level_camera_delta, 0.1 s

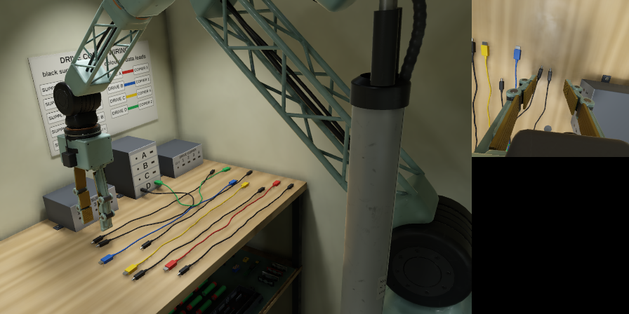R -417 543 961, -3 100 -5, -83 0 55, 70. Base. Camera 613, -2 37 93, 100 5 0

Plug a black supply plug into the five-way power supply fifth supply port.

R499502498499499501500 B500500500
